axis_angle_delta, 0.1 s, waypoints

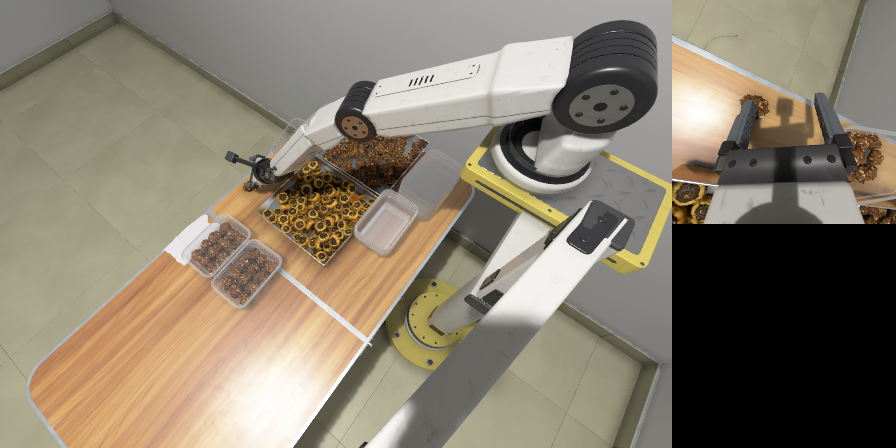R 712 138 50, 75 3 -66, 41 -81 42, 68. Camera 149 431 875, 28 -35 -90, -78 -63 0

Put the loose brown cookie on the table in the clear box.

position: -0.4 -1.1 -0.5; rotation: -0.97 -0.21 -0.11 0.9; gripper: 6.8
